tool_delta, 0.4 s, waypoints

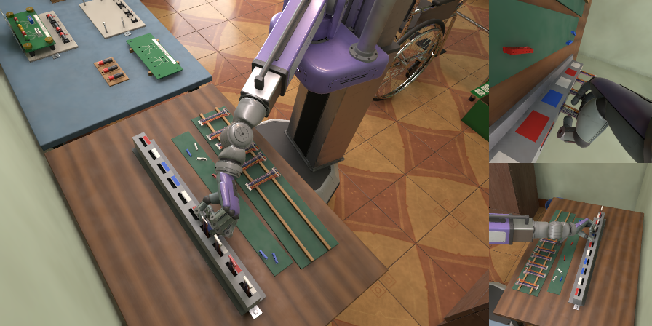R -44 723 325, -71 43 -56, 62 3 -78, 10, tips 18 27 104, 18 68 105, 7 36 86, -9 31 79, -18 32 70. Base. Camera 1593, 6 81 58, 100 -7 0

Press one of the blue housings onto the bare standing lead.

R508510466500516499501t500500500i500501500m500500500r500500500l500500500 B500500500
